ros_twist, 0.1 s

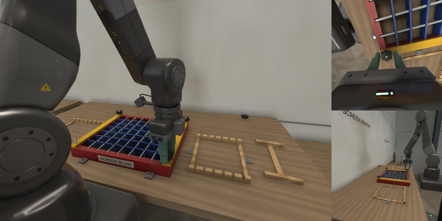R 295 -162 66, 0 0 -100, 99 -14 0, 39. Base. Camera -61 -279 345, 88 30 -36, 31 -95 -2

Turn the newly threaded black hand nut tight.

twist: {linear: {x: 0.000, y: 0.000, z: 0.000}, angular: {x: 0.00, y: 0.00, z: 2.21}}
gripper: {position: 0.039}
cmd_vel: {linear: {x: 0.000, y: 0.000}, angular: {z: 0.00}}
